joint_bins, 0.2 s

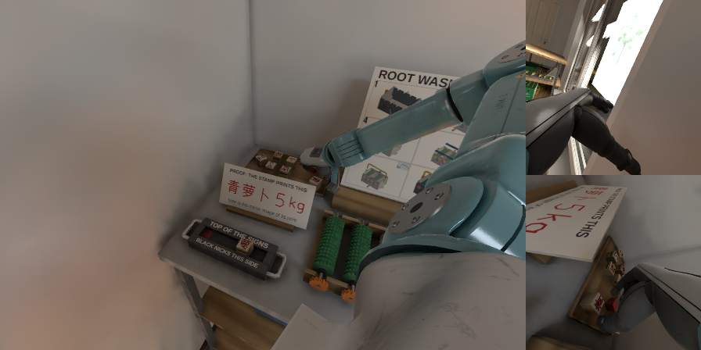R joints 31 105 -68 112 17 -30 62, 349 -609 64, -1 -46 -89, 100 -3 0, 29, tips 15 17 124, 15 77 125, 7 43 74. L joints -29 5 -20 130 97 68 -32, 345 297 83, 92 16 -35, 12 -98 -15, 96, tips 15 12 123, 21 -106 124, 4 -106 125. Torso joints 343. Base. Head -50 41. Camera 110 -65 548, 48 -59 -65, -77 -64 0

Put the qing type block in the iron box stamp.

128 125 126 126 124 128 131 78 128 128 128 128 128 128 128 128 128 128 128 128 128 128 128 128 255 128 128 128 128 128 128 128 128 128 128 128 128 128 128 128
